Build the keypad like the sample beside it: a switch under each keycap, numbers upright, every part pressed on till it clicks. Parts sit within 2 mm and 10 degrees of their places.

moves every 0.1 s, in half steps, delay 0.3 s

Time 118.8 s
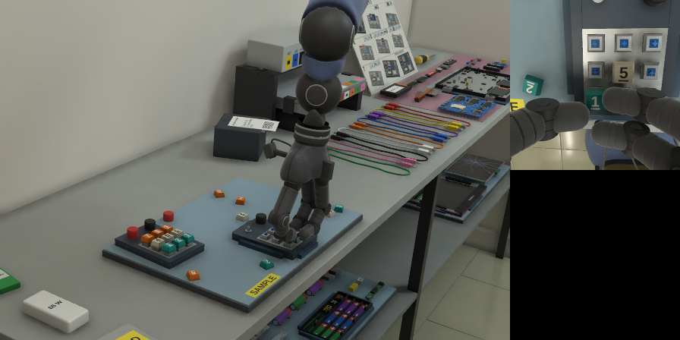C522 R526652552494600493557510582005t500484659i515515661m485508659e560507645

hold
R500498498500500500500
R500500498t500502500i500497499
Rt500500499i500499500
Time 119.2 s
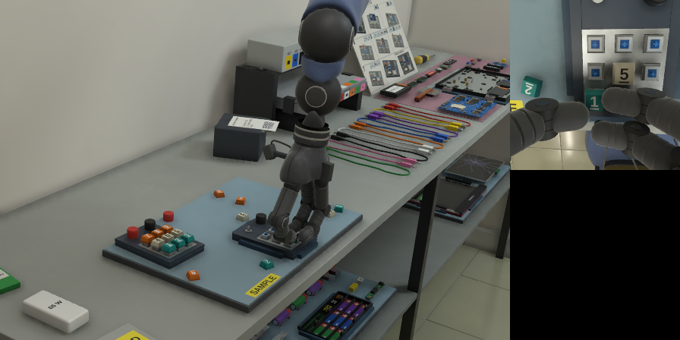C522 R526653552495600492557509581005t500483659i515515660m485508659e560508645

Rt500498500i500502500m500502500
Rt500497500i500503500m500503500
Rt500496500i500504500m500504500
Rt500499500i500502500m500507501
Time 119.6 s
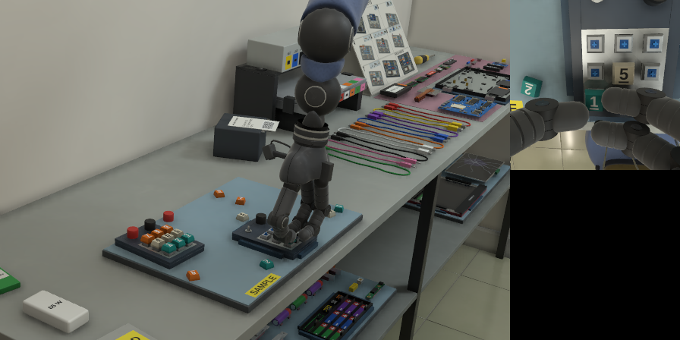C522 R526653552494600492557509582006t500483659i515515660m485508659e560508645

Rm500506501
Ri500499500m500505501
Rt500501500
hold
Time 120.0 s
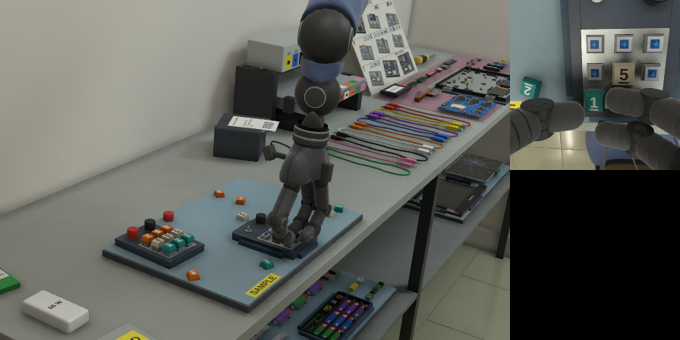C522 R526653552494600492557509582013t500480659i515518660m485513659e560508645

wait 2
R502492498
R502484498
R504482498500518500500
R508488497500552500500e500504504
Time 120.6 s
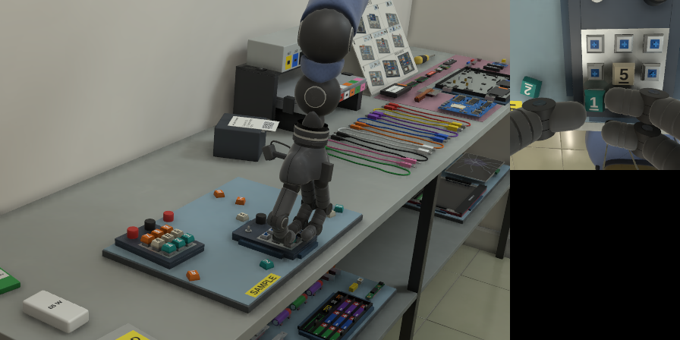C522 R526653552494600492557509582013t500481659i515517660m485517660e560508645

R510496497500576500500e496514500
R510498497500584500500e494518499
R510500497500584500500e491522495
R510498497500586500500e492516497
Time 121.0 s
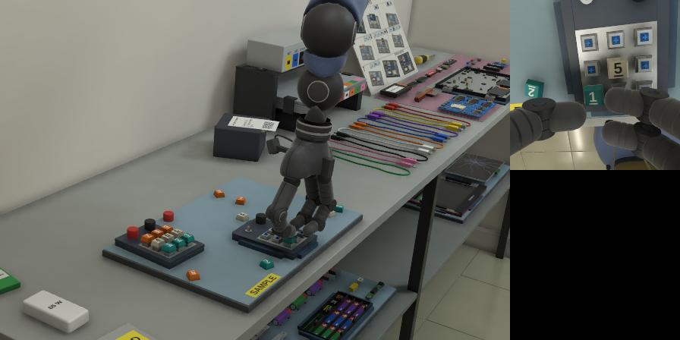C522 R527650552493600494575510566013t500481659i515517660m485517660e560508646

R508498497499574494500e491516491
R506500497500554484500
R502506498500532482500
R498512498501514490500
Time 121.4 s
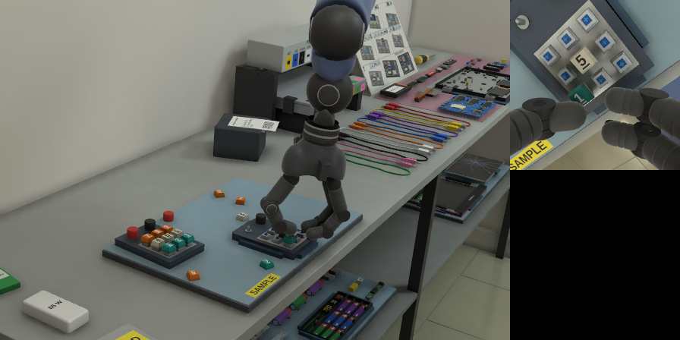C522 R529650552491600499599509511013t500481659i515517660m485517660e559511644

R496518498
R496522498
R498522498
R500520498
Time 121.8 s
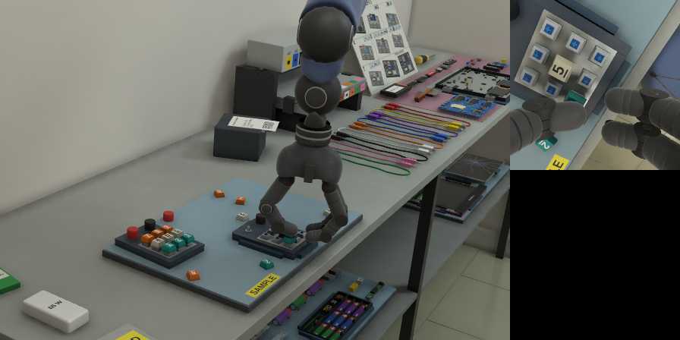C522 R529652553500600500600500491012t500482658i515517660m485517660e557514643

Rt500495506
Rt500493508
Rt500492509
R504500498500502498500t500489510i500502500m500502500
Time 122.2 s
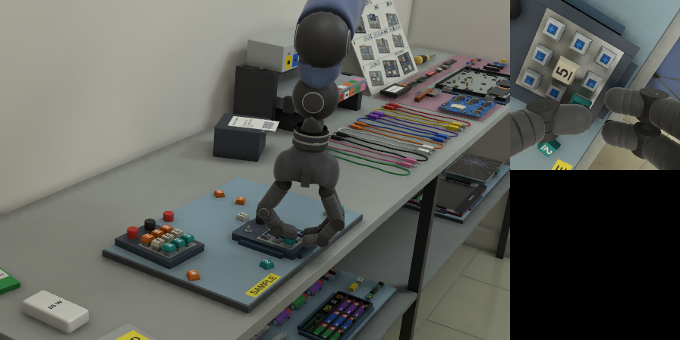C522 R528654553499600500600501491008t500486653i515517660m485517660e557515643

R499478494500506496500t500488511
R488468485499518494500t500487509
R475474472499536494500t500491505
R464486460497552492500t500502497e481518474
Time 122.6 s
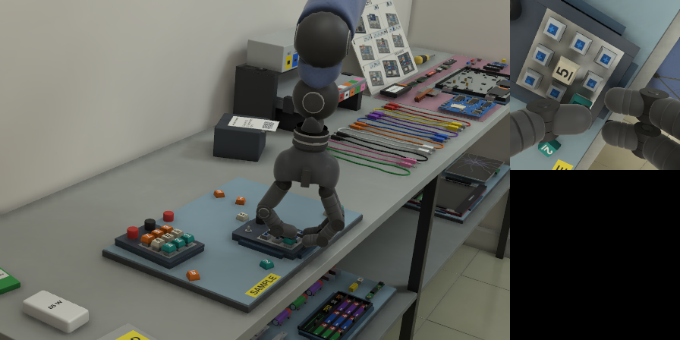C522 R528653553499600500599501490012t500483657i515518660m485518660e557514643

R455496450495566490500t500506495e477534472
R452498449495570490500e480538480
R457502456495564492500
R468514467495548494500t500502499
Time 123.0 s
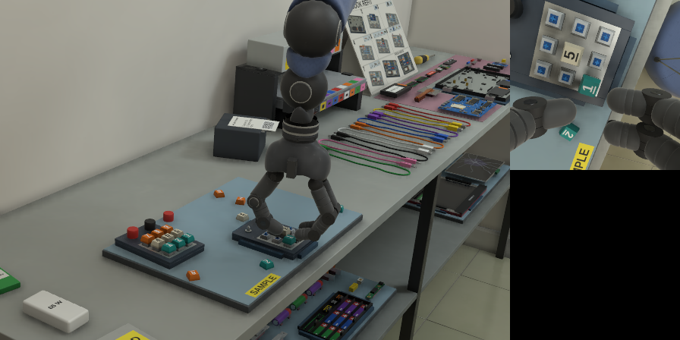C522 R522649547504600498592495462022t500475662i515519660m485519660e554516638

R480534478496532498500
R491536487498516500500
hold
R502502496500502500500
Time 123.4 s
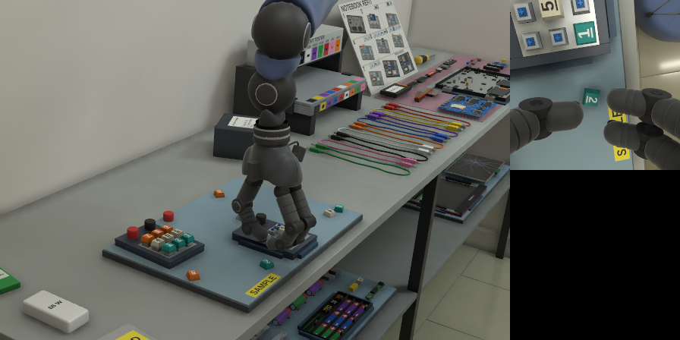C522 R514651538508599492569489428017t500479659i515519660m485519660e551525636

R502498498
hold
R500504498
R500516498500498502500
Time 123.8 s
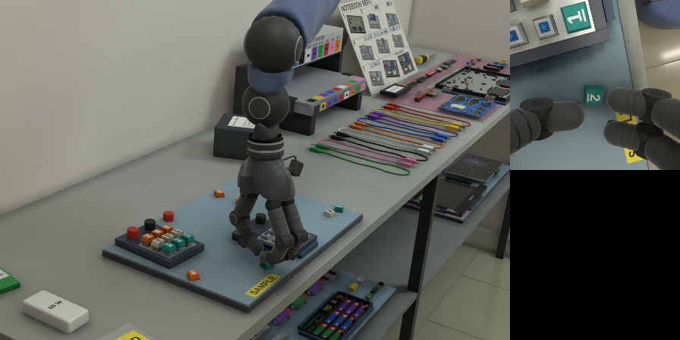C522 R514655537508599491565488425016t500480659i515519660m485519660e550528635

R500520498
R500514498
hold
R500500498
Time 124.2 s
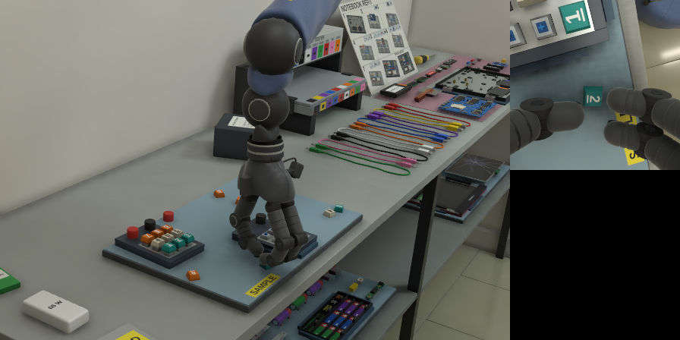C522 R514657537507599491566489425016t500480659i515519660m485519660e550530635

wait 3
Rt500505500i500494500m500495500
hold
Rm500495500
Rt500501500m500495500
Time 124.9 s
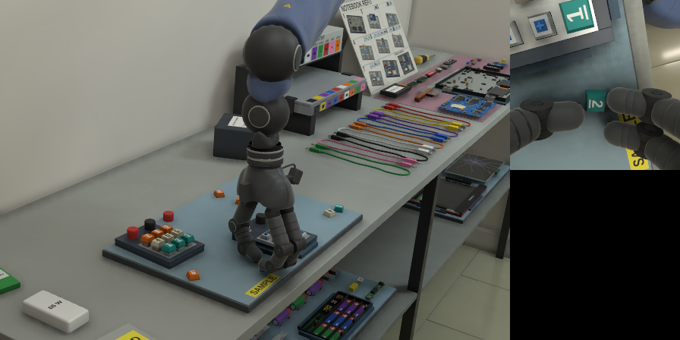C522 R513658537507599491566489425016t500480659i515519660m485519660e550530635

Rt500499499i500499499m500495500
Rm500495500
Rt500500499m500498500
Rt500503499i500497499m500500499
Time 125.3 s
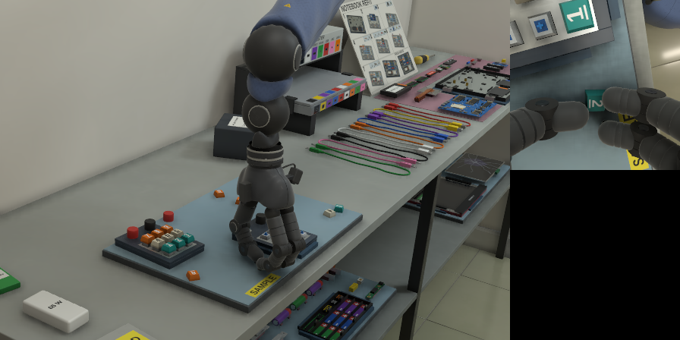C522 R513658537507599491566489425008t500483659i515515661m485512660e550530635

Rt500505498i500496498m500499498
hold
R502480498500498500500i500495498
R502444498500492500500e506456503
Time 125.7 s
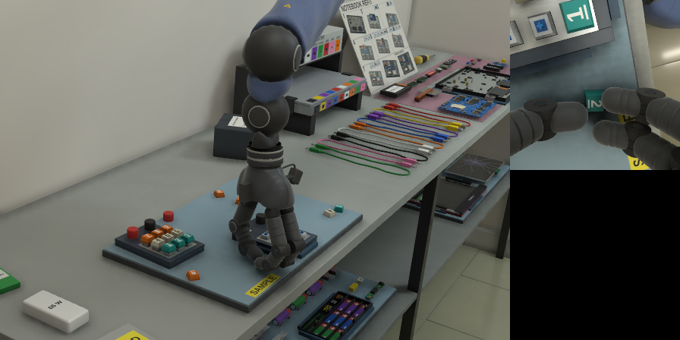C522 R513658537507599491566489425006t500483659i515515661m485509659e550530635

R504434502500478500500e506446495
R509458505502458500500e501458490
R511488511502438498500e499466486
R510496515502424498500e496462478
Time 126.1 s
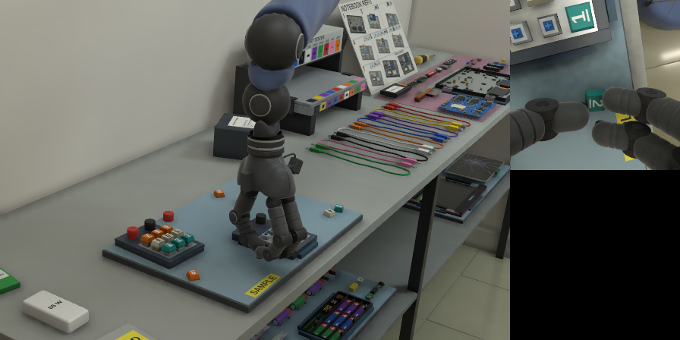C522 R514650538507599492571489430005t500484658i515515661m485509658e551523635

R512496517502416500500e498456478
R514494515500412500500e497456474
R516496514502412500500e497458472
R514496517502412500500e499456474
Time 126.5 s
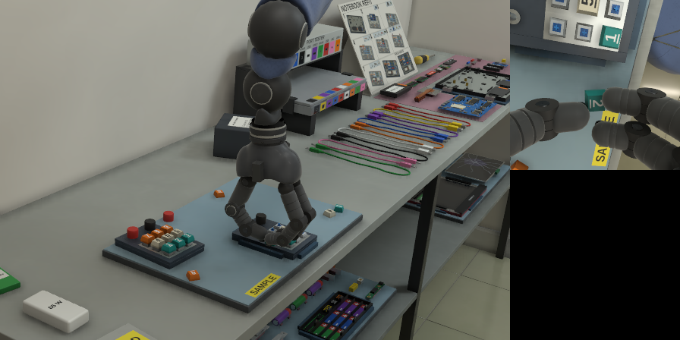C522 R516648541511599497596489474005t500484658i515515661m485509658e551515632

R514498517502412500500e499460474
R514496517502412500500e501458474
R516496516502414500500e503458476
R516496516500414500500e506458479
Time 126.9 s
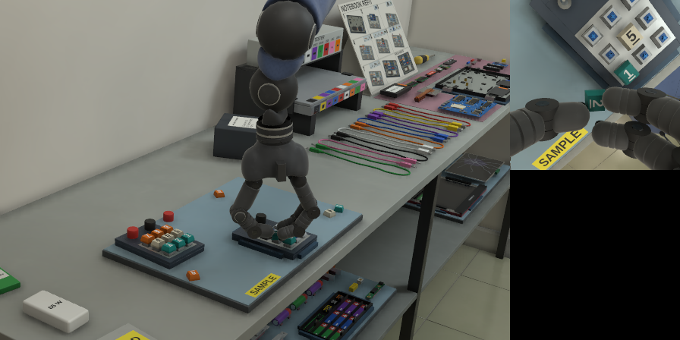C522 R519648545510599504593489536005t500484658i515515661m485509658e551505626

R516498516500412500500
R516498514502412500500
R516500516502412500500
R516498516502412500500
